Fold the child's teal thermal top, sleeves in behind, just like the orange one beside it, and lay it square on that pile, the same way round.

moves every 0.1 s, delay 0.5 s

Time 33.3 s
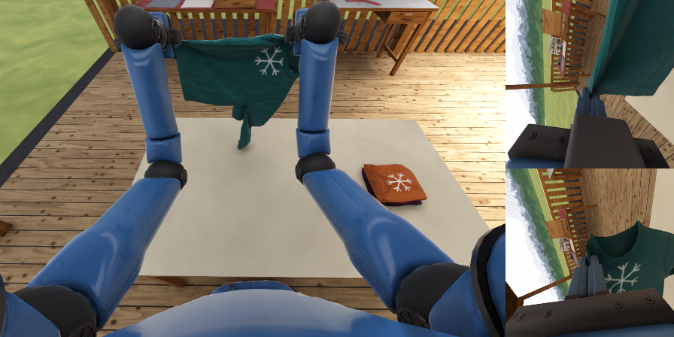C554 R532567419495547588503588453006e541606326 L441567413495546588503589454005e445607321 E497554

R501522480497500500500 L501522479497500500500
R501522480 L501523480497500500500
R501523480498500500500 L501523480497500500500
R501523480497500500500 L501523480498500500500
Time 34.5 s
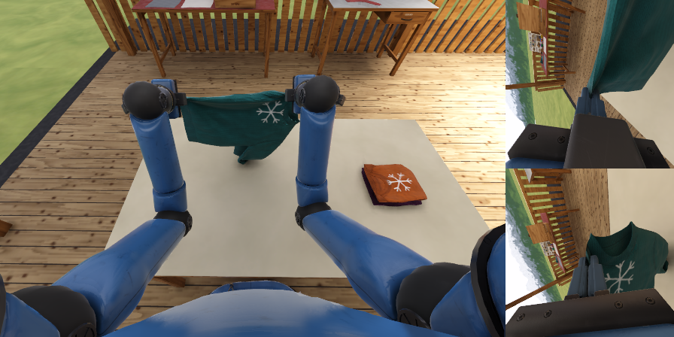C554 R533597392496557582504582443006e543632305 L443596386495557582503582443004e446632300 E497554

R501522480498500500500 L501522480498500500500
R501522480 L501522480
R501522481499500500500 L501522480499500500500
R501522480499500500500 L501522481499500500500
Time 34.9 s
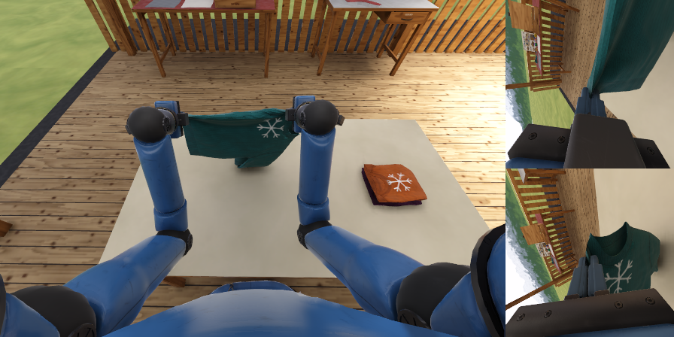C554 R534607383496559581504581441006e544639295 L443607377495559581503581441004e446640290 E497554

R501522480499500500500 L501522481
R501522481498500500500 L501522480498500500500
R502522481 L501523480
R502522480 L501523481
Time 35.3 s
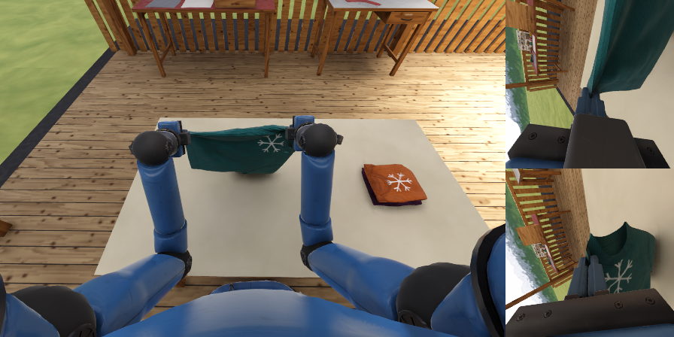C554 R534617374496560580504580440006e546646283 L444617368495560580503580440004e446646277 E497554

R501522480499500500500 L501522480499500500500
R501522480498500500500 L501521480498500500500
R501522481 L501522480
R501522481499500500500 L501523480
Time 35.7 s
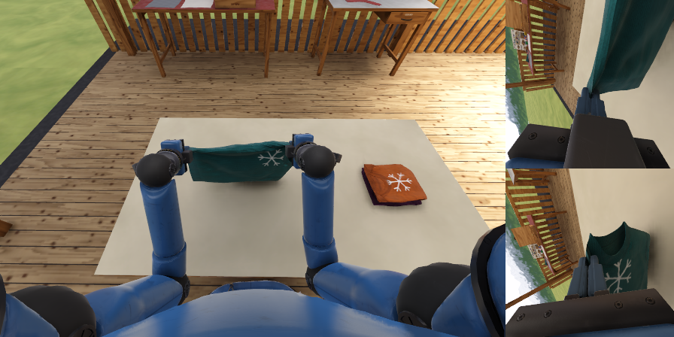C554 R535627366496562578504579438006e549650270 L444627359496562578503579438004e446651263 E497554

R501522480 L501522480499500500500
R502522480 L501522481
R502522481 L501522481
R501523481 L501522480
